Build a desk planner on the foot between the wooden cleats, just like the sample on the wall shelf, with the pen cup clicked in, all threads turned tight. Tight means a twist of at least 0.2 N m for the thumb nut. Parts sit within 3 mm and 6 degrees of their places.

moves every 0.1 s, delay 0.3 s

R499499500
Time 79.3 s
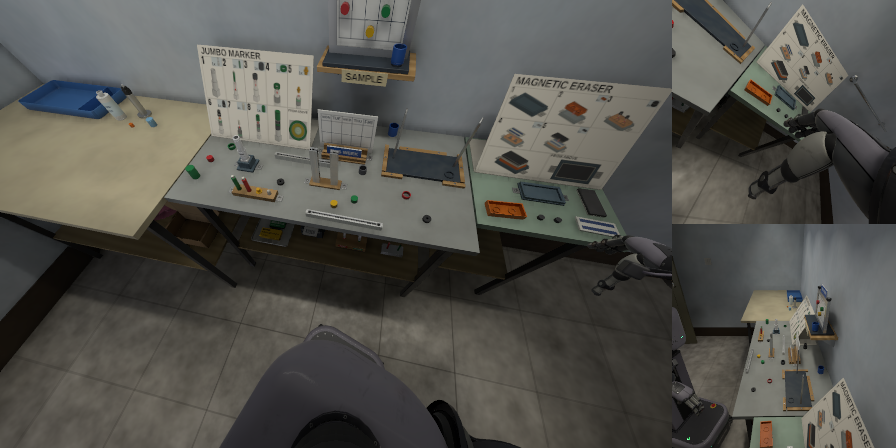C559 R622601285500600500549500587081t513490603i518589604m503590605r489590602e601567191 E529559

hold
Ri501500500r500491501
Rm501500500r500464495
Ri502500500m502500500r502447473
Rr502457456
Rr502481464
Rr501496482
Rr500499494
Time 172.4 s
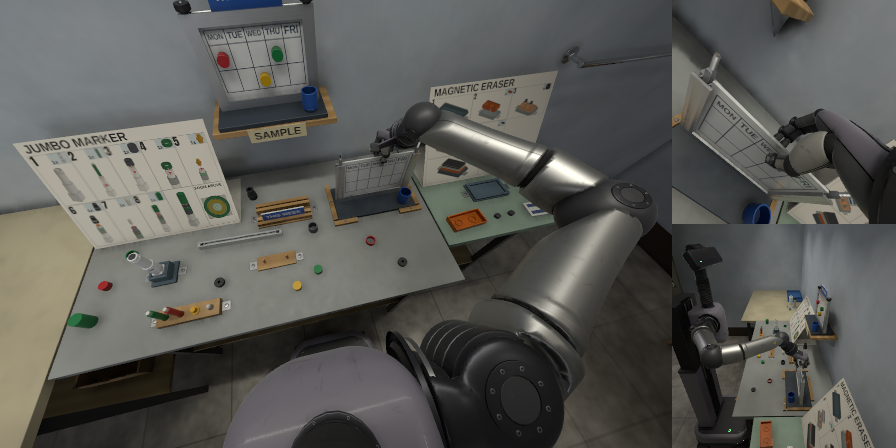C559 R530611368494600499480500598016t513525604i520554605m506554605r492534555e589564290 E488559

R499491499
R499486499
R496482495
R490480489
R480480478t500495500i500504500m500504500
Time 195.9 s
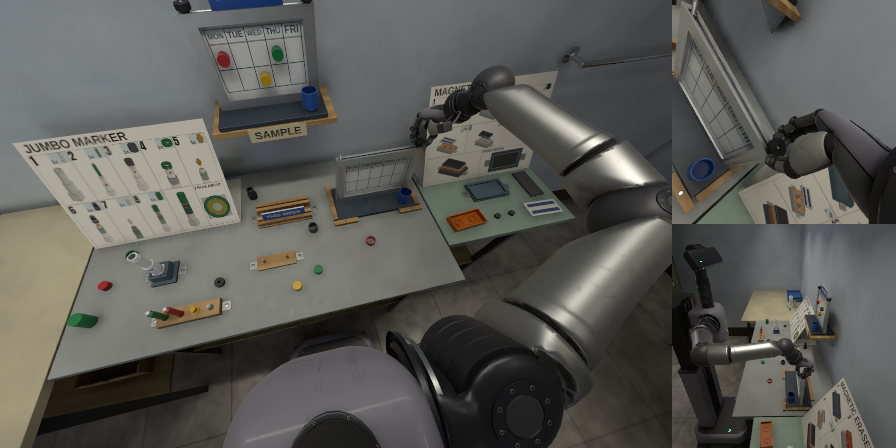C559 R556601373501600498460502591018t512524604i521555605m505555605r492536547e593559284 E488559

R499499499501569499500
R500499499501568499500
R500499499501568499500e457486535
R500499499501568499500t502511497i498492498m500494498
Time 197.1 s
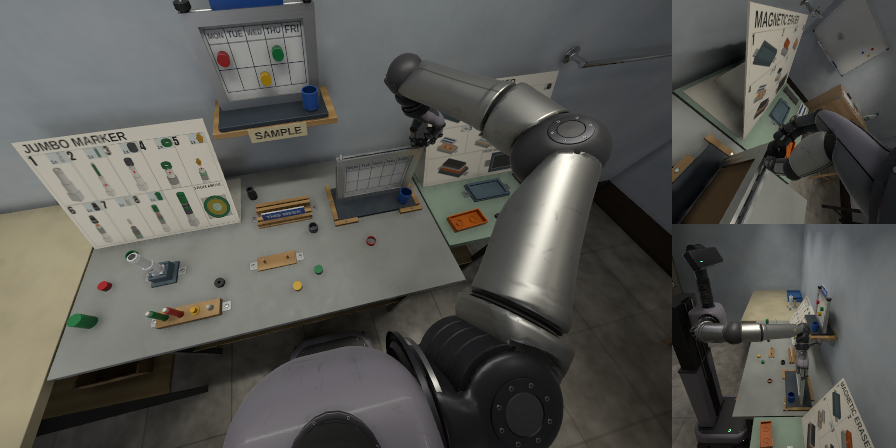C559 R557601373500600500598500519025t512520604i521557605m505557605r492536547e568548302 E488559

R497498499501432500500t500501500r500499505e543520466
R498499499501433500500t500501500
R499498499501434500500r500500502
R500498499501435500500
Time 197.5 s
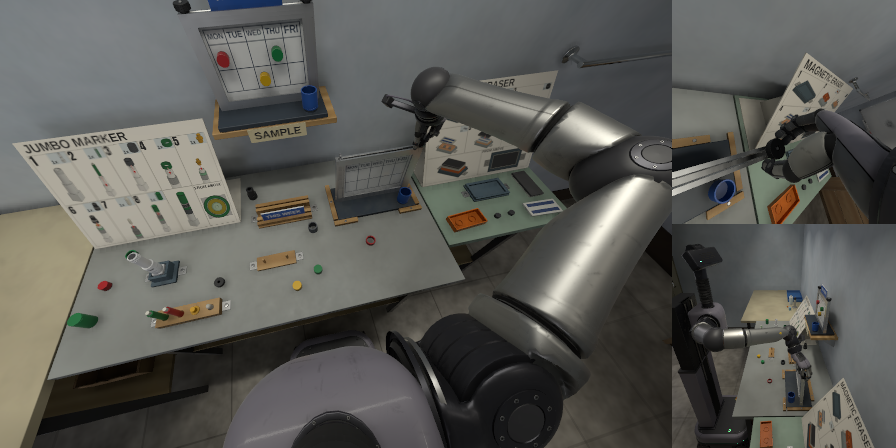C559 R556601373500600499551501586032t513517604i520561605m505561605r492534553e586550289 E488559

R500498500502435500500
R500498500502436501500
R500498501502435501500
R500498501501434501500t500501500i500499500m500499500
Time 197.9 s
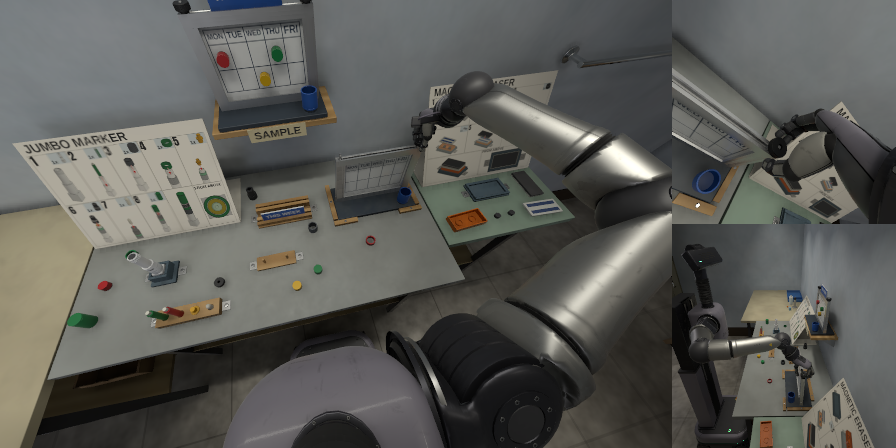C559 R556601373501600498478502597031t513517604i520561605m505561605r492534555e593556283 E488559

R498497501501433501500t500505500i500496500m500495500e470508536
R497497500501433501500
R496498499501447502500t500504500i500501500m500495500
R497499498501468502500t500504500i500501500m500501500
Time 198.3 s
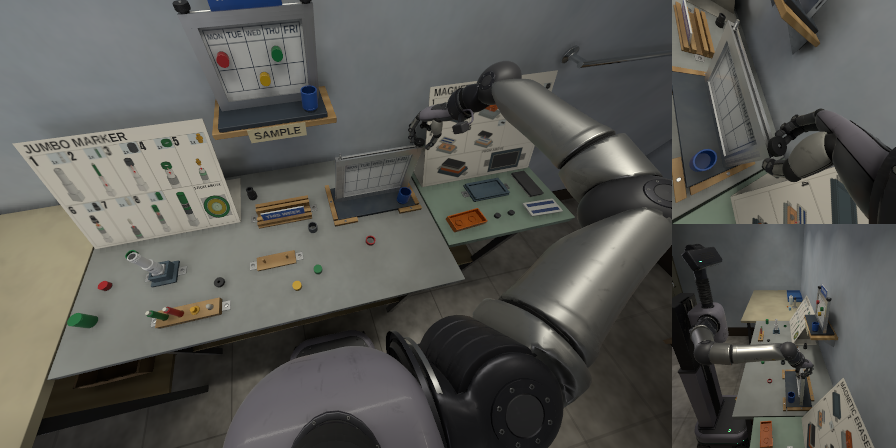C559 R557601373501600498424502565030t513518604i520561605m505561605r492534555e590558287 E488559

Rm500501500
Ri499498500m500498500
Rt500507498i499495499m500495499r500501498
Rt500506498r500500497
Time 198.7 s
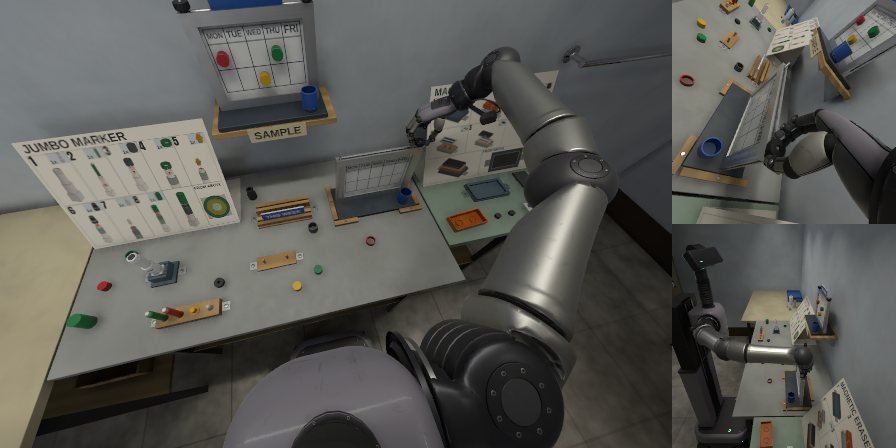C559 R556600373500600500401500514024t513522605i520560605m505558605r492534555e578560299 E488559

Rt500507498i500496499m500495498
Rt500508498r500500498
R499499499500506500500t501510498i500497500m500494499r500500498
R500499500500525500500t501511497m500494498r500500498
R500499499500546499500r500500498
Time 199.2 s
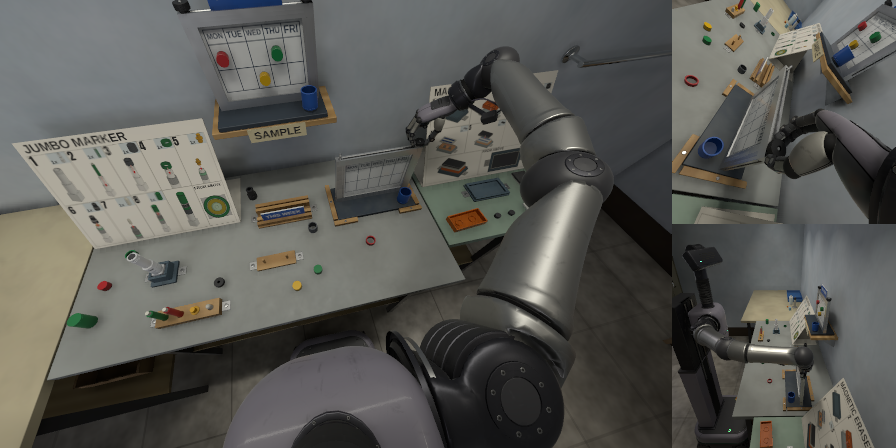C559 R556600373500600500401500513021t513523604i519557605m505556605r492534553e578560299 E488559

R500499499501560500500r500500498e541495459
R499499499501565501500i499496499m500493498r500500498
R499499499502565501500t500512497i499494498m499491497r500501498
R499499499502564501500t500513496i499493498e514494480
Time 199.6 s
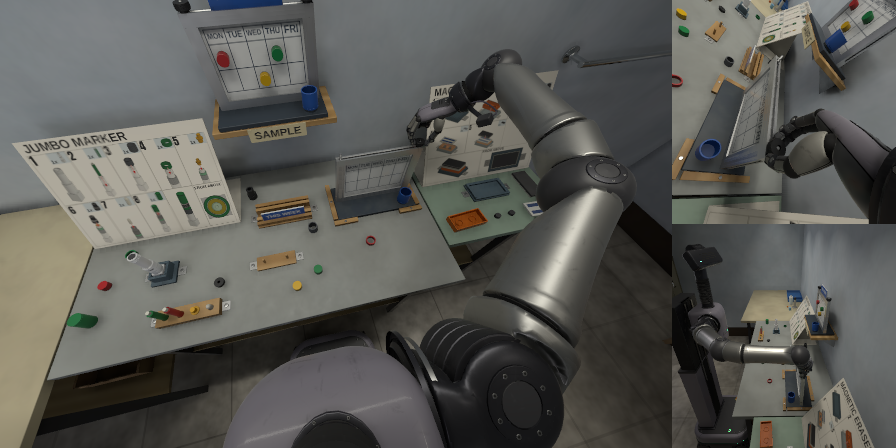C559 R556600373501600499410502544020t514524604i520557605m505557605r492534550e587558291 E488559

R499499499502564501500
R499499500501564501500r500501499
R499499500501566501500t501513496
R500498500501567500500e477480520
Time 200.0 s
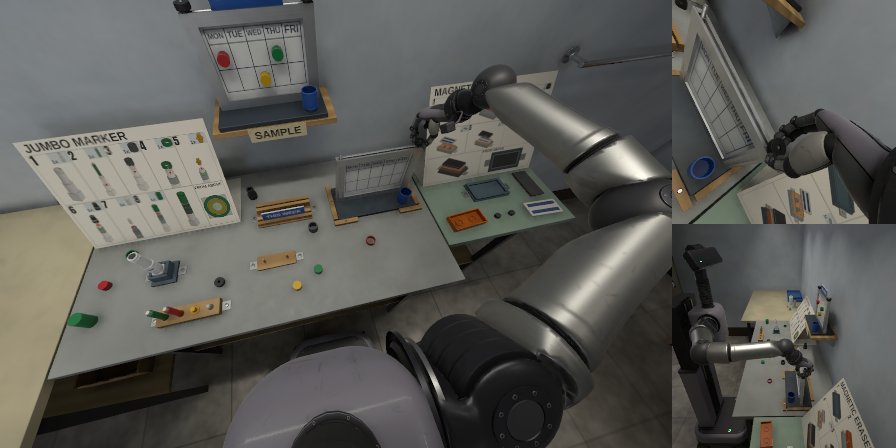C559 R556601373501600499455502589019t513525604i520556605m505556605r492535548e593557284 E488559

R500498500501568499500
R500498500501568499500
R500498500501568499500e455486534
R500498500501568499500t500510497i499496499m500494498
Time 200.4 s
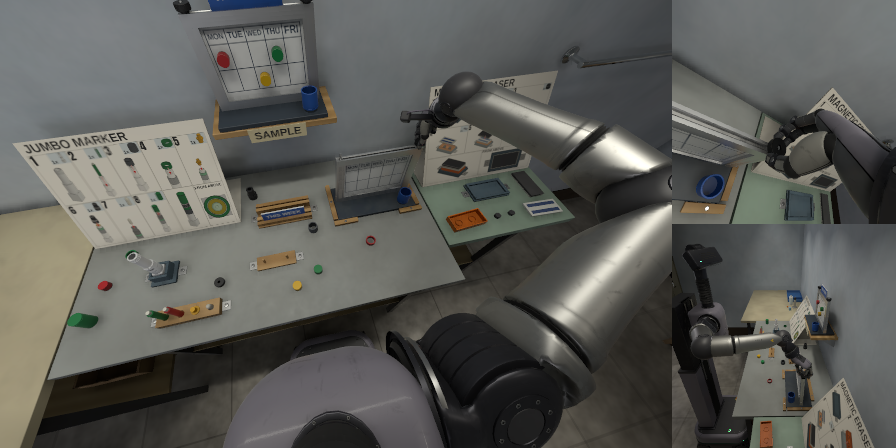C559 R556601373499600498536502593019t513525604i520556605m505556605r492536547e587550288 E488559

R500499499501567499500t500504499i500499500m500498500
R500498499501560499500t500501500i500502500m500502500
R499498498501524500500t501500500i500504500m500503500e481503512
R499499499500484500500t501499500i500505500m500505500
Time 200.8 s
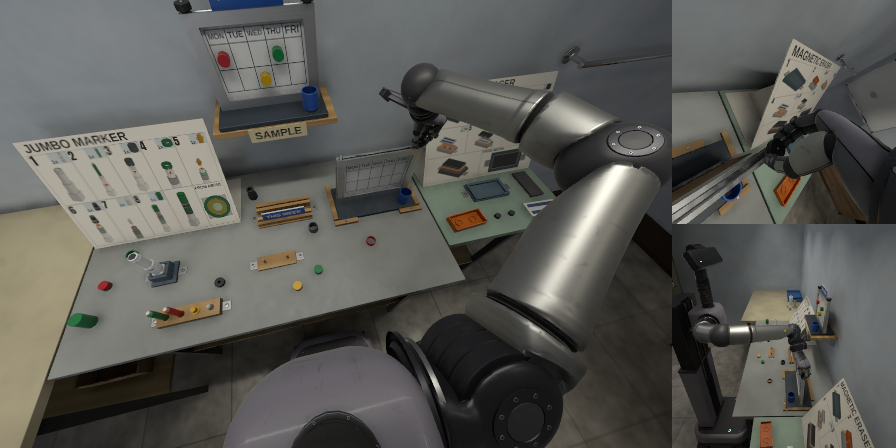C559 R556601373500600499591501541019t513523604i520555605m504554605r492536547e571546300 E488559

R500499499500452501500t502498499i500503500m500505500
R500499498500438500500m500503500e549502469
R499499498500434500500
R498499498500433500500
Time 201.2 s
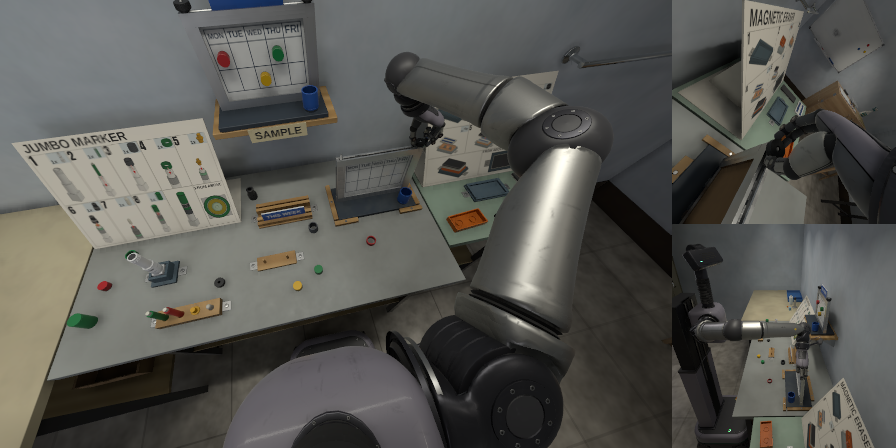C559 R557600373500600500598500521026t513520605i520559605m505558605r492536547e570546300 E488559

R497498499501432500500
R498498499501432500500m500501500r500499503
R499498499501433501500t499499501i500501501r500498505e528524476
R499499499501435501500m501501500r500498505
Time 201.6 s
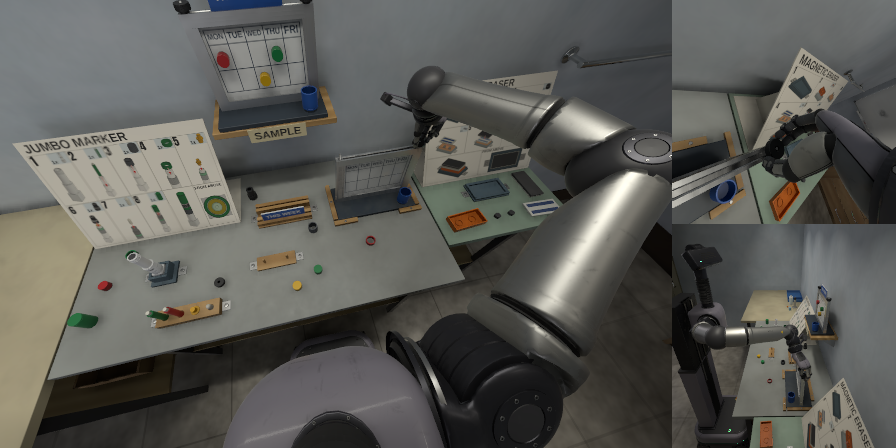C559 R556601373500600499558501582028t514519604i520560605m505560605r492536547e585549289 E488559

R500499500501436501500r500499505
R500498500502436501500
R500498501502435501500r500500503
R499498501502434501500t499503500i500496500m500497500
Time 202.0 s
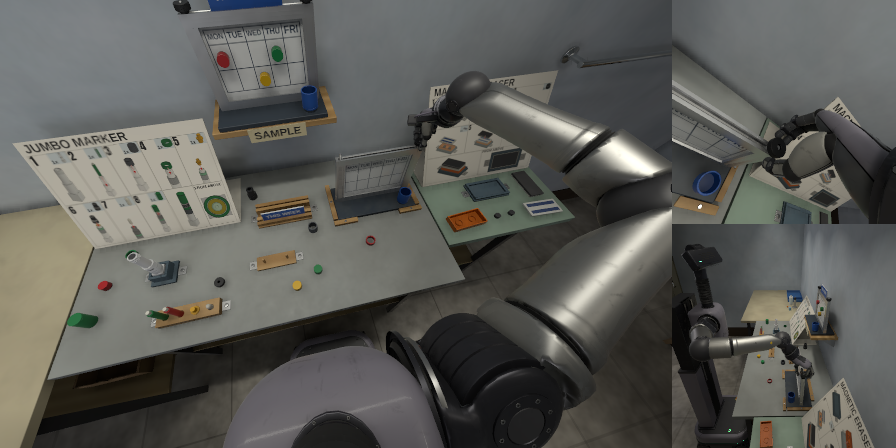C559 R556601373500600498494502600030t513518604i520561606m505561605r492534551e592554284 E488559

R498498501501433501500t500505500i500493500m500495500
R497498500501433501500t500505500i500498500m500495500
R497498499501449502500t500505500m500495500
R497498498502470502500t500504500m500501500
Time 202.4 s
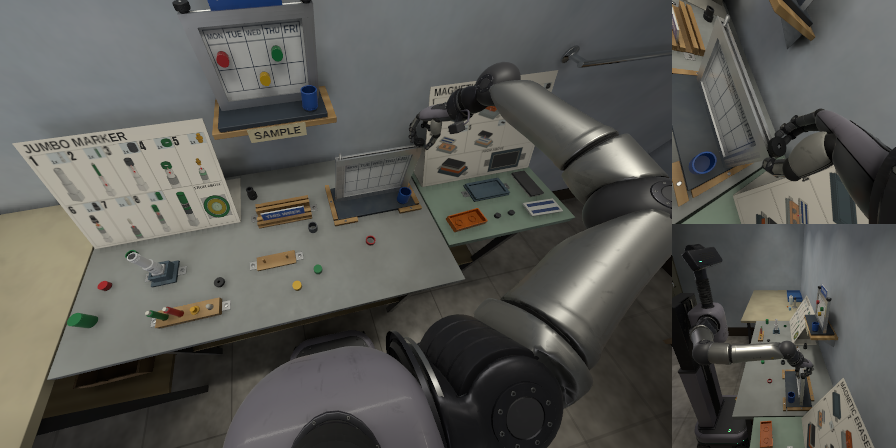C559 R557601373501600498422502563028t513519605i520559606m505560605r492533555e587558290 E488559

Rt500501499i500496499m500499499
Rt500507498i499493499m500496499r500501499
R499499498500499500500t501513496i499491498m500493498r500500497
R499499499t500511497i499494498m500494498
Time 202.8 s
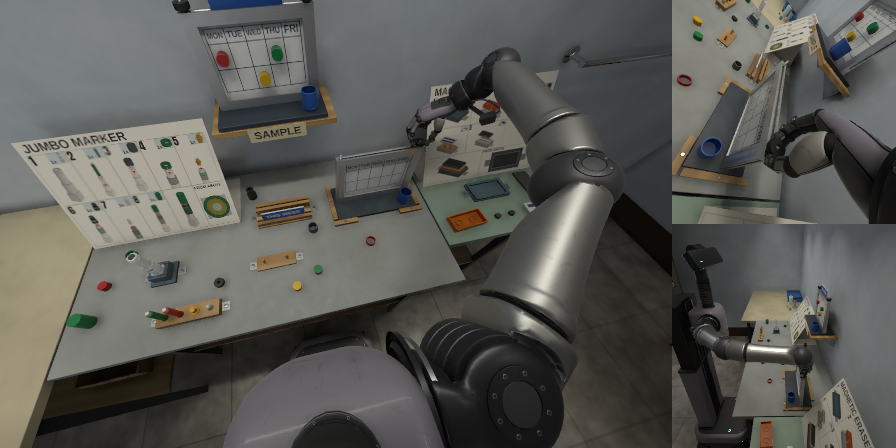C559 R556600373500600500401500515022t513523605i520558606m505557606r492533556e578559299 E488559

Rt500511497r500500498
Ri499495499r500500498
Rr500500498
R499498499500508499500e509502493
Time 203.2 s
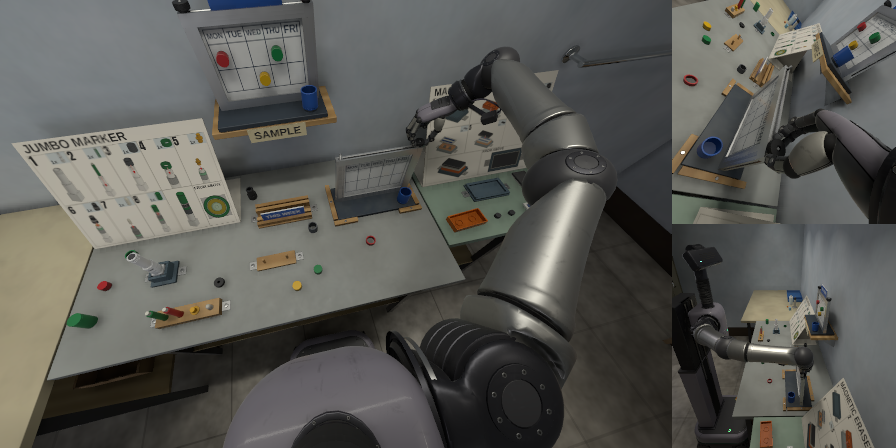C559 R556600373499600500401499513019t513523604i520555605m505556605r492533553e577559299 E488559

R500499499500528499500r500500498
R500499499500548499500
R500498498500560500500r500500498
R500499499501565501500t501512497i499493498m499494498r500501498
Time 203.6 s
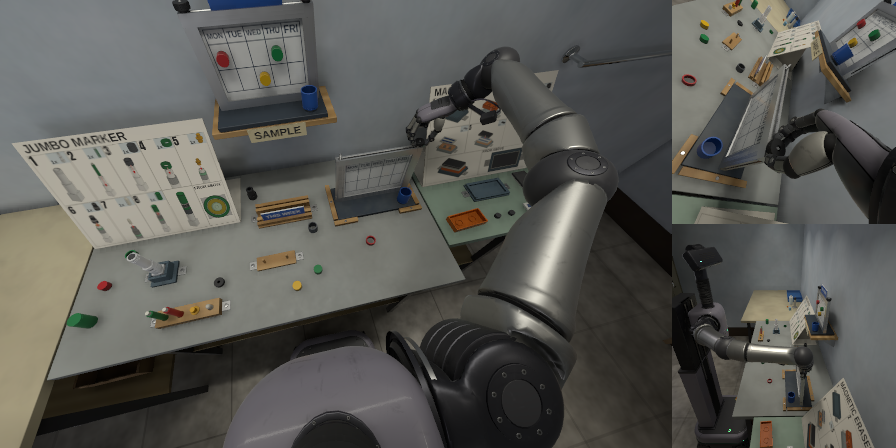C559 R556600373501600500403501523019t513523604i520555606m505556605r492534551e580559297 E488559

R499499499502565502500t501513497i499492498m499493498e523494470
R499499499502565501500t502514495i499491497m500492497
R499499499502564501500r500501499
R499499500501564501500e494486502
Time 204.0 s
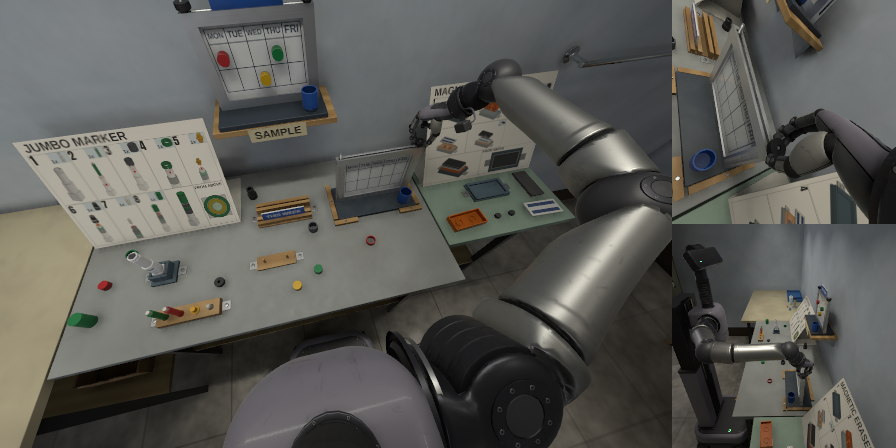C559 R556601373501600498441502581019t512524604i520555606m505556605r492534548e592557285 E488559

R499498500501565500500t502514496
R500498500501567499500
R500498500501568499500e466478528
R500498499501568499500
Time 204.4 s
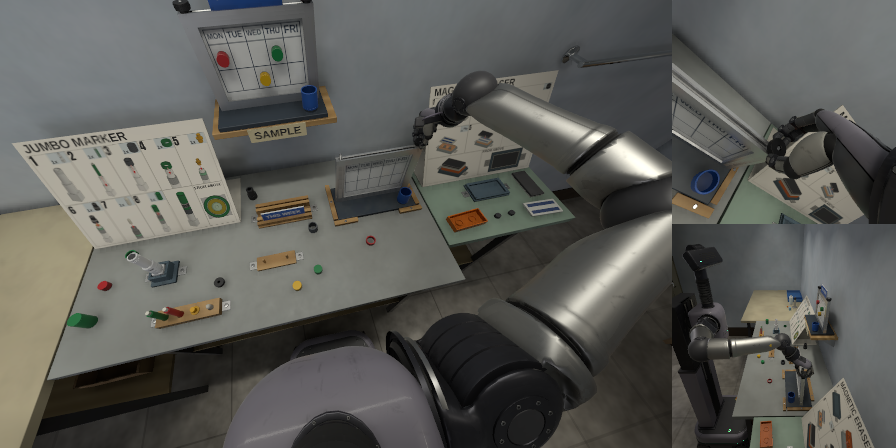C559 R556601373499600498510502600018t512524604i521555605m506556605r492535547e591552284 E488559

R500498499501568499500
R500498499501568499500t502511497i498495499m499495499r500501500e450493535
R500498499501568499500t500504499i500499500m500499500r500501500
R500498499501558499500t499500500i500501500m500502500r500499500
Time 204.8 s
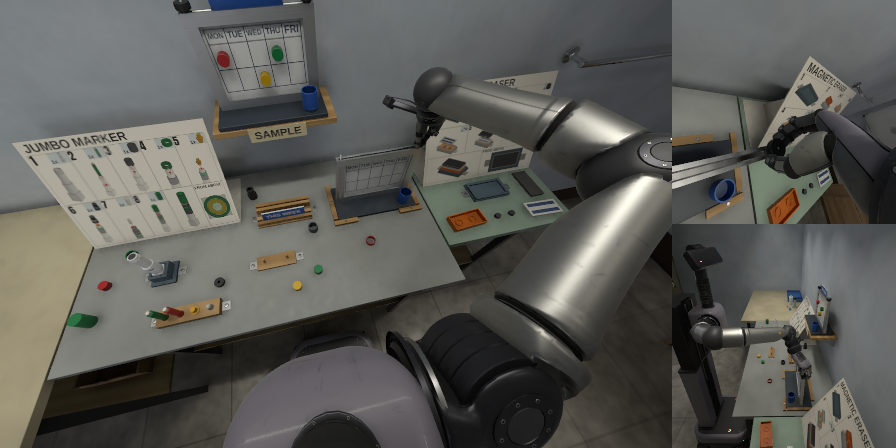C559 R556601373499600499577502564019t513524604i521554605m506555605r492535547e578545294 E488559

R499498498500520499500t500499500i501503500m501503500r500499500
R499498498500479499500t501498500i500504500m500504500e517498489
R500499498500450500500t501497500i500505500m500504500
R500499498500438500500
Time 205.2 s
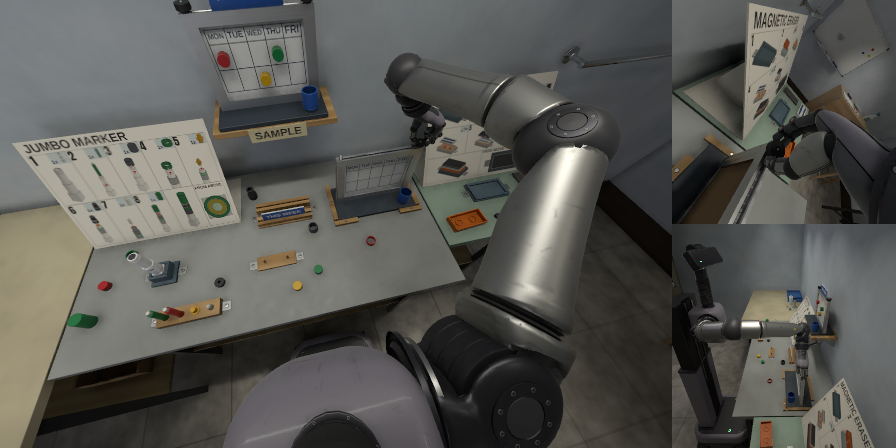C559 R557601373500600500600500508022t511521605i521555605m506556605r492535547e566545302 E488559

R499499498500434500500e551509465
R497499499501432500500t500500499
R497498499501432500500r500499503
R498498499501433500500i499501500r500499505
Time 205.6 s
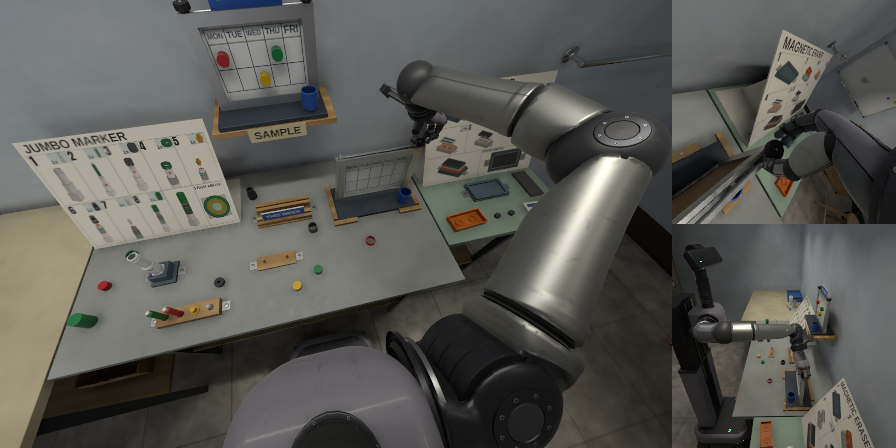C559 R557601373500600499577501563030t512518605i521560605m506560605r492535547e578545294 E488559

R499498499501434500500t500499500
R499499499501435501500t500499501r500500505
R500498500501437501500e510520495
R500498500501438501500
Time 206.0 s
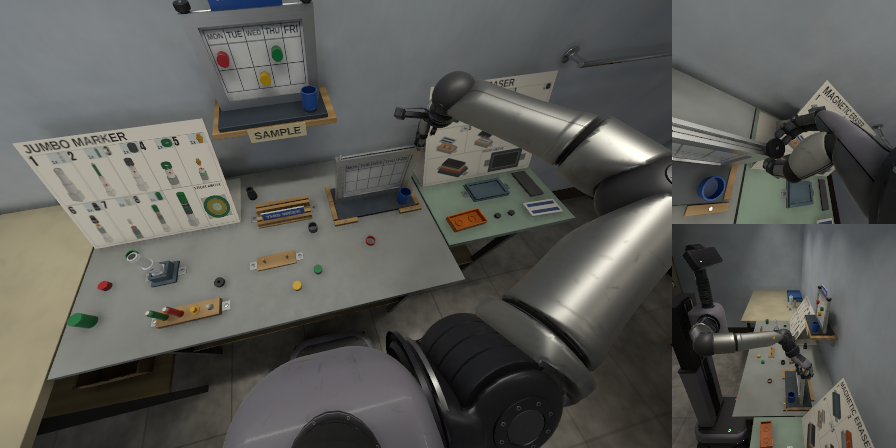C559 R556601373500600498511502599030t512518604i520561605m506560605r492534552e590552285 E488559

R500498501502437501500r500500501
R499498501502435501500t500503500i500498500m499498500
R499498500502433501500t500506500i500495500m499496500
R498498500501433501500m500496500
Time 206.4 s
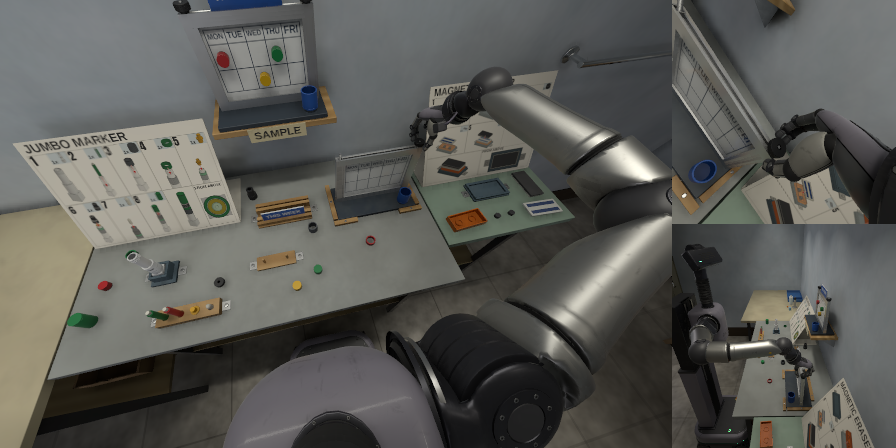C559 R556601373501600498443502582031t512517605i520561605m506560605r492534555e591557285 E488559

R497499499501449502500t500505500i500501500m500501500
R496499498501470502500t500505500i500501500
Rt500501500i500499500m500499500
R499498498501496500500t501507498i499495499m500495499
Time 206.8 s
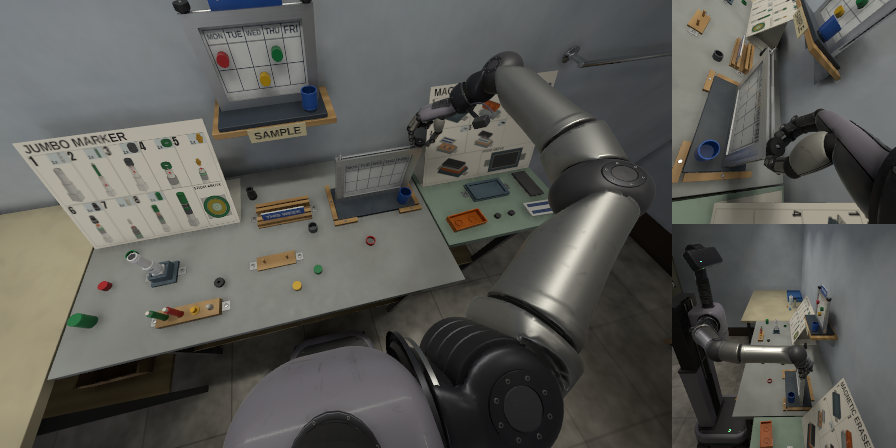C559 R556601373501600499403501524023t512523605i520559605m505558605r492534555e580558297 E488559

Rt501513496i499492498m500493498r500500497
Rt501513496m500494498
Rt501513496i500494499m500493498
R499499499500508500500t501515495i499494499r500500498
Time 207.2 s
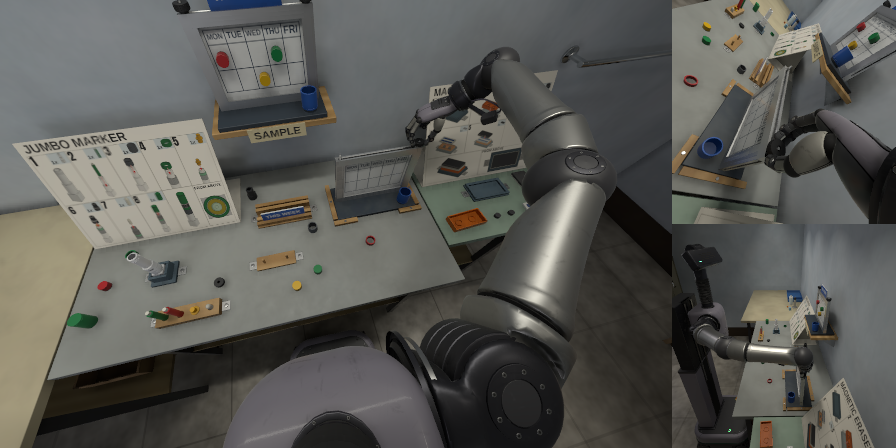C559 R556601373499600500401499513020t513524605i520556605m505557605r492534554e577559299 E488559

R499499500500528499500m500492498r500500498e526499478
R499499499500548499500r500500498
R500499499500560500500r500500498
R499499499501564501500
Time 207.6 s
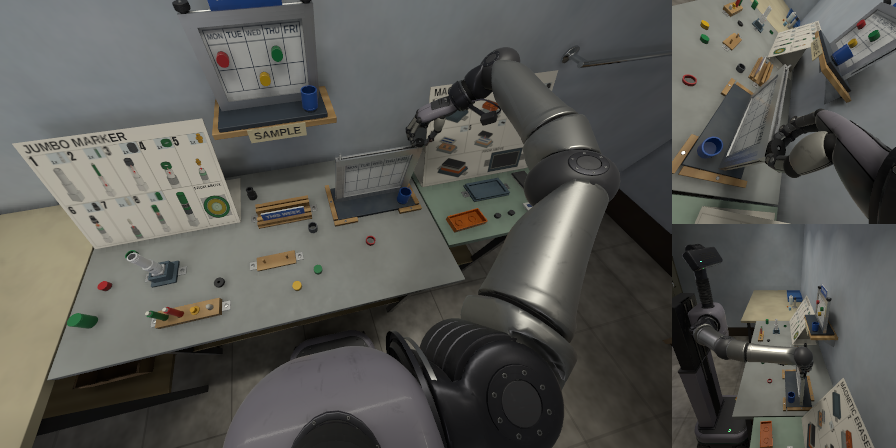C559 R556601373500600500402500518019t513524604i520556605m505557605r492534551e578559299 E488559

R499499499501564501500i499493498m499492497r500500498
R499499500502563501500e512491481
R499499500502563501500
R499499500501563501500r500501499
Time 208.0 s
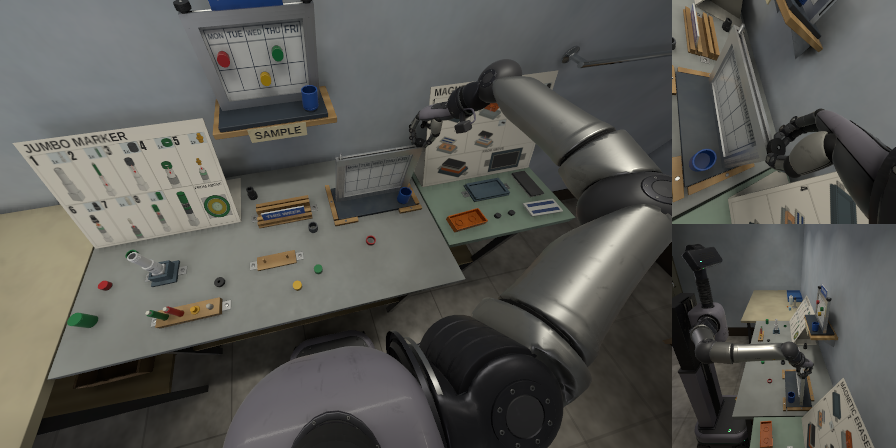C559 R556601373501600499440502580019t513525604i520556605m505557605r492534549e591556285 E488559

R499498500501565501500e485481511
R500498500501567500500
R500498500501568500500
R501498500501568499500r499501499
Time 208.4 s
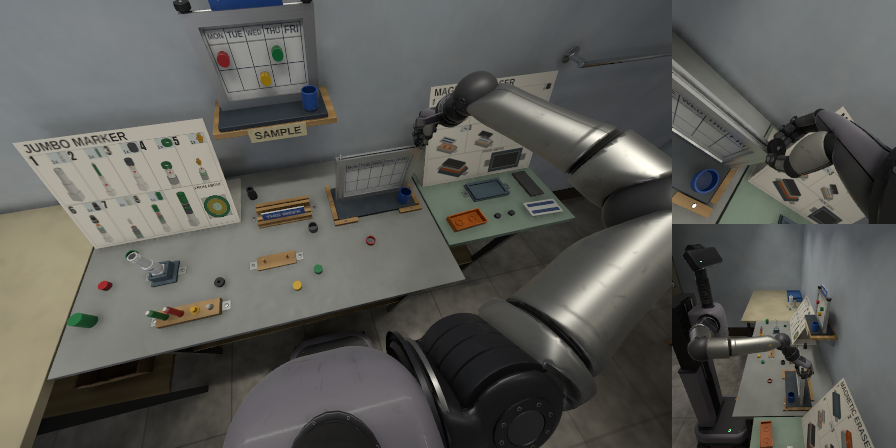C559 R556601373500600498508502600019t513525604i520556605m505557605r492535548e590551284 E488559

R501498500501568499500e453486534
R501498500501568499500t500511497i499495499m500495498r500501500
R500498499501568499500t500504499i500499500m500499500r501500500
R500498499501560499500t500501500i500502500m500502500r501499501
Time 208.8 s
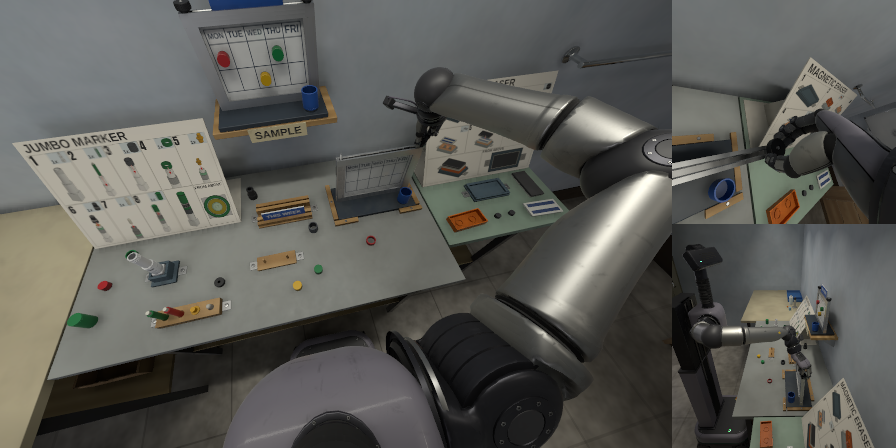C559 R556601373499600499575501566019t513524604i520555605m505555605r491536547e578544293 E488559

R499499498500524500500t500500499i500504500m500504500e481504512
R499499499500483500500t501499499i500505500m500505500
R500499499500452501500
R500499498500439500500t502499500e550500468
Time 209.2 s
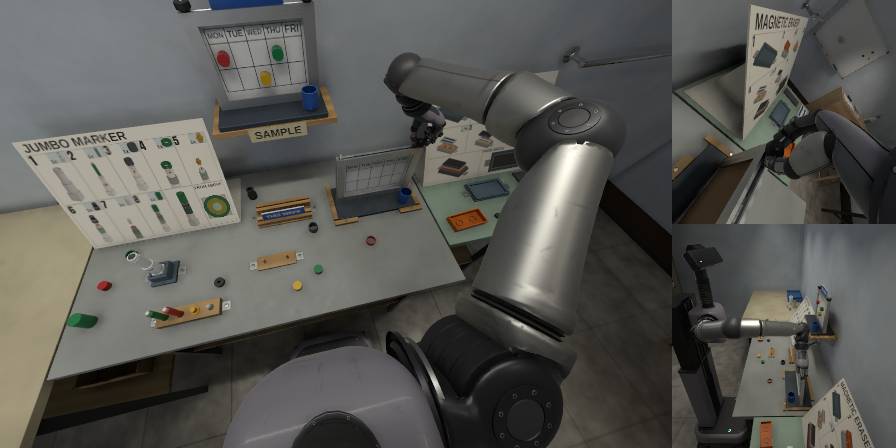C559 R557600373500600500600500507023t511521605i520557605m505557604r492535547e564544303 E488559

R498499498500434500500
R498499498501433500500
R498499499501432501500
R498499499501432501500t499499500r500500501e539526470
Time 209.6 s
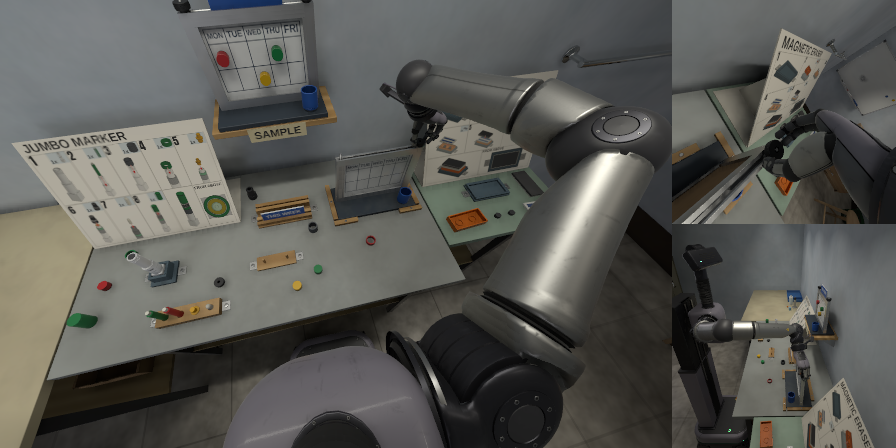C559 R557601373500600499579500562029t513519604i520560605m505560605r492535548e577544294 E488559

R498498499501433500500r500499503
R499498499501434500500r500499505
R500498500502436500500t500499500i500501500m500501500r500499505
R500498501502438501500r499500504
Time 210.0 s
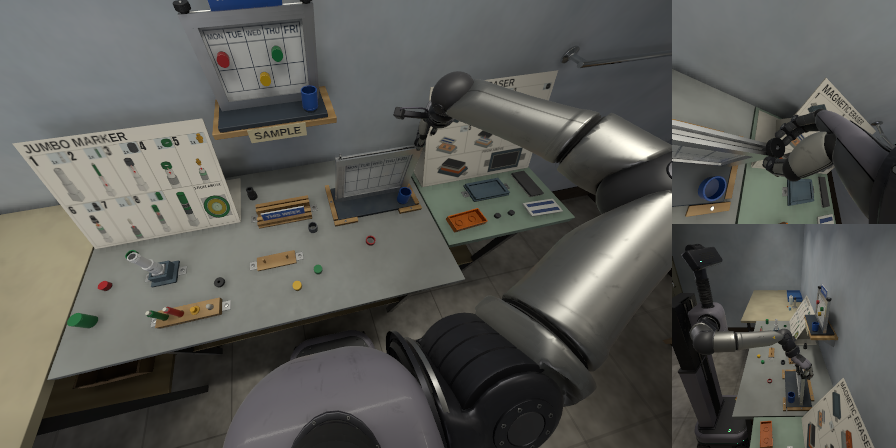C559 R556601373500600498522502597029t513519604i520560605m505560605r492535548e587549286 E488559

R500498501501438501500
R500498501501436501500t500501500i500499500m500499500r500500502
R499498500501433501500t500504500i500496500m500496500
R497498500501432502500
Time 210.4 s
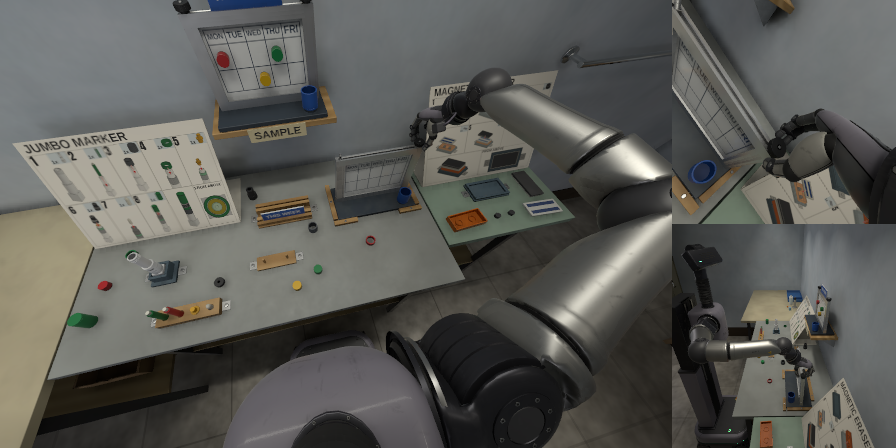C559 R556601373501600498444502583030t513518604i520561605m505561605r491534554e591556285 E488559

R496499499502447502500t500504500i500501500m501499500
R496499498502468502500t500503500m501502500
Rt500503500
Rt500501500i500498500m500499500
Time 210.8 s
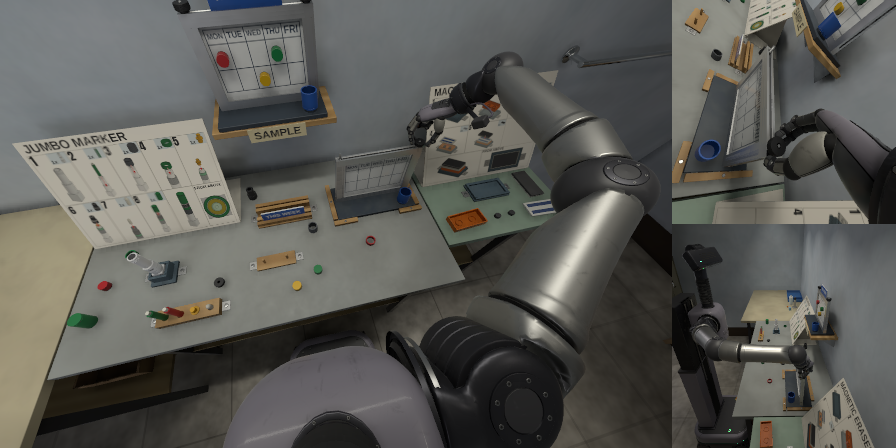C559 R556601373501600499403501525024t513522604i520559605m505558605r492534555e580558297 E488559

R499499499500499500500t500506498i499495499m499495499r500500499
Rt501512497i499493499m499493499r500500497
Rt501513496i499494499m500494498
Rt501512497
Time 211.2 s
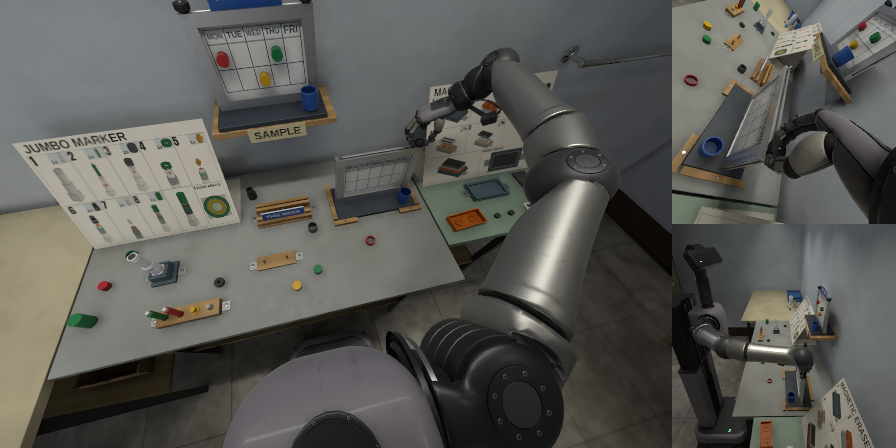C559 R556601373500600500401500513023t513523604i520559605m505558605r492534555e577558299 E488559

Rt501513496i500495499m500494498r500500498
Rr500500498
R499498500500506500500t501514496i500495499m500493498r500500498e506502496
R499498500500526499500r500500498
R499499500500546499500r500500498
R500499499500560500500
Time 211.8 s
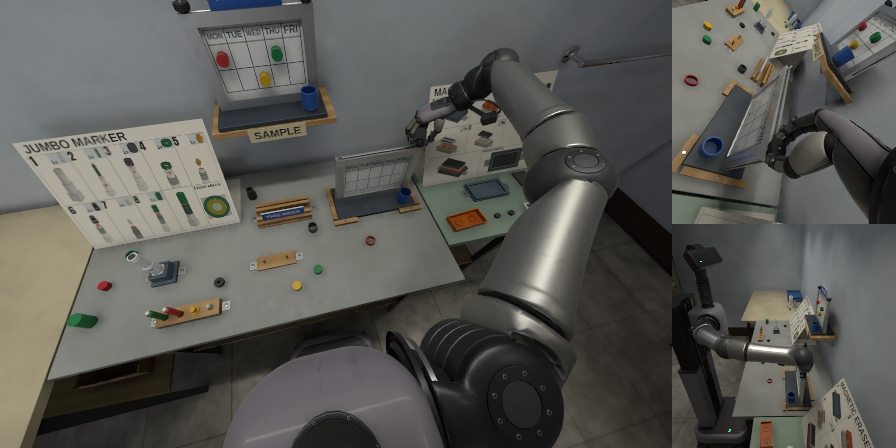C559 R556601373500600500401500513019t513524604i520556605m505557604r492534551e578559299 E488559

R499499499501564501500m499493498r500501498e533495462
R499499499501564501500
R499499499502563501500
R498499500502562501500
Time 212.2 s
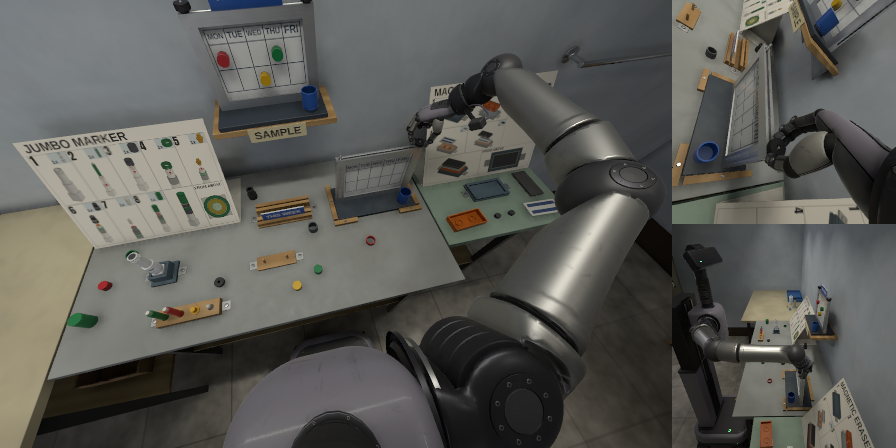C559 R556601373502600499420502560019t513525604i520556605m506557605r492534549e589556288 E488559

R499499500502563501500i498494498r499501499e495484500
R499498500501565501500
R500498500501567500500
R500498500501568500500
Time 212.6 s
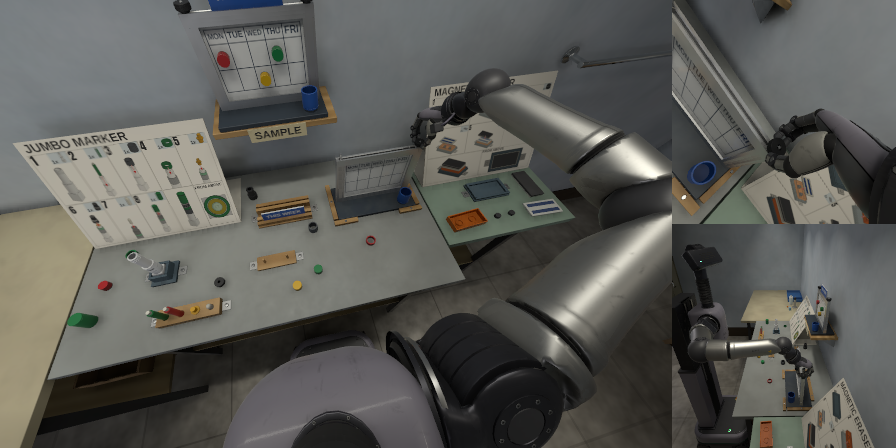C559 R556601373501600499479501598019t513525604i520556605m505557605r492535548e592552283 E488559

R501498500502568499500e459480531
R501498500501568499500
R501499500501568499500t500511497i499495499m500495498
R501498500501568500500t500505499i500499500m500499500
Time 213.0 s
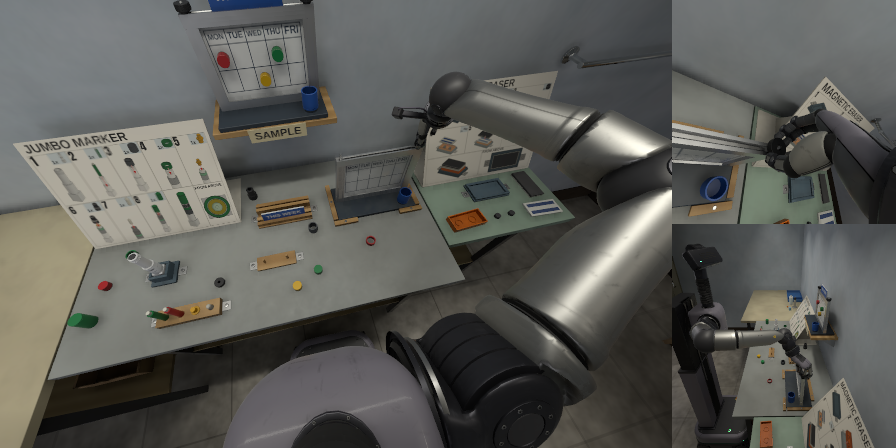C559 R556601373500600498543502590019t513525604i520556605m505557605r491536547e585546288 E488559

R500498499501563500500t500501499i500502500m500502500e451509531
R499499498500529500500t500500499i500504500m500503500
R499499499500487500500t501500499i500505500m500505500
R500499499500454500500t501499500i500502500
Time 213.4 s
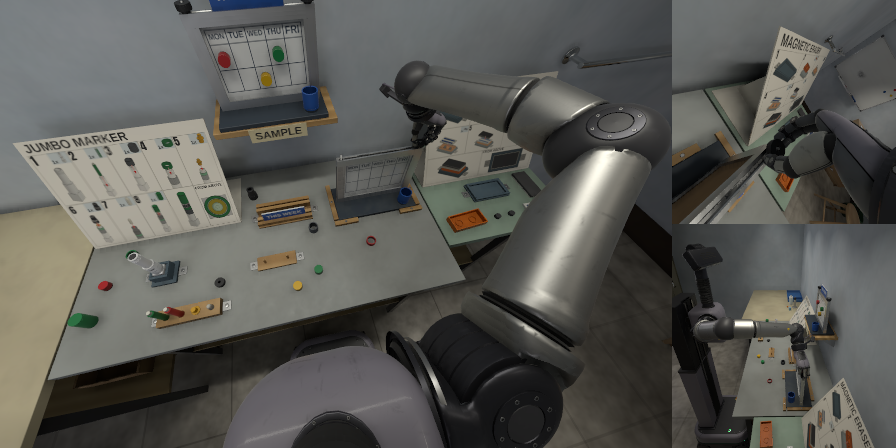C559 R557601373500600500597500525021t513522605i519555604m505555605r491536547e566543301 E488559

R500499498500439500500e549499469
R499499497500434500500t501501500i500499500
R498499498500432500500
R497499499501432500500t500502500
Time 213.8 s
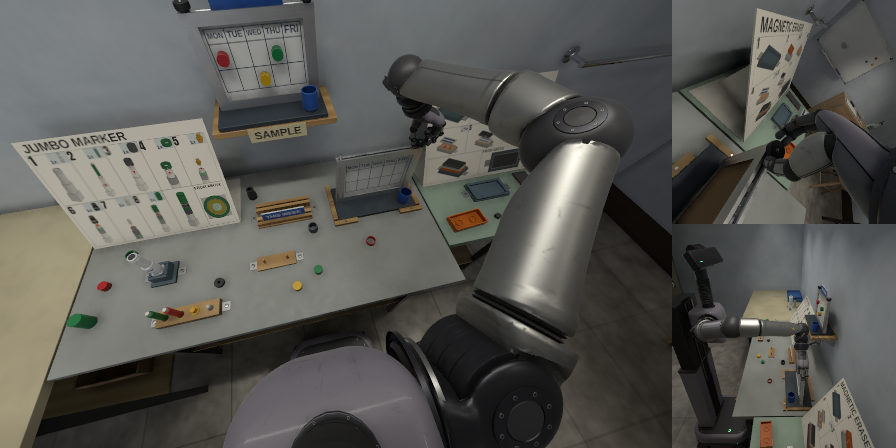C559 R557601373500600500593500536028t514519604i519560604m505560605r491536547e572542297 E488559

R497499499501432501500e540526470
R498499499501433501500t500499500r500500501
R499498499501434501500t499498500i500501500r500499504
R500498500502436500500
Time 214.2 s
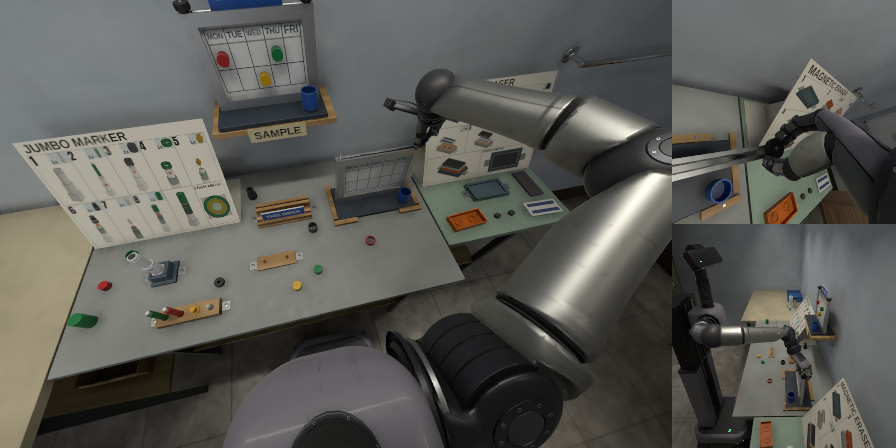C559 R556601373500600499543501590027t514520604i519559604m505560605r491536547e587547286 E488559

R500498501502438501500r500499504
R500498501502437501500t500499500
R500498501501435501500t499500500i500502501r501499505
R499498500501433501500t499505500i500497501m500496501
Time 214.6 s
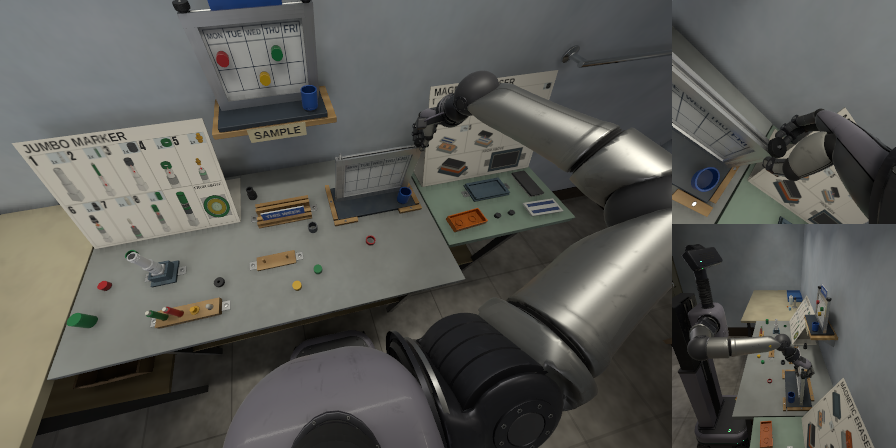C559 R556601373501600498470502595029t513519604i519560604m505560605r491535550e592554283 E488559

R497498500501433501500i500501500
R496498499502445502500i500501500m500498500r500500501
R496498499502466502500t500504500m500501499
R498498498t500499500m500500499
